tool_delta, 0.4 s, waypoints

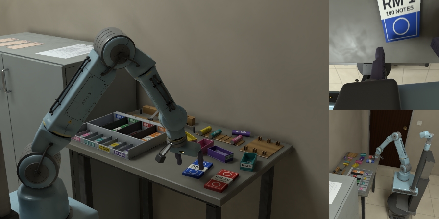R 51 669 1397, 15 95 27, 87 0 -49, 72. Base. Camera 724, 0 32 95, 100 1 0

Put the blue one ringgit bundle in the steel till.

R499502538500500500500
